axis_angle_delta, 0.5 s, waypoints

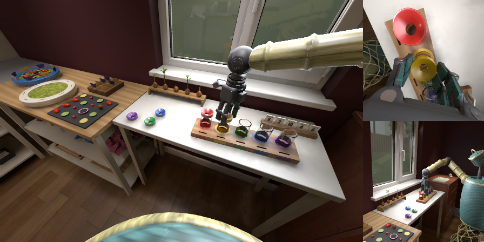R 635 -64 911, 0 0 -100, 77 -64 0, 55. Base. Camera 132 19 1298, 73 17 -67, 23 -97 0

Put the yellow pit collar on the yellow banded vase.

position: 0.0 0.1 0.0; rotation: -0.99 -0.11 -0.09 0.1; gripper: 7.3
base: 0.0 0.0 0.0
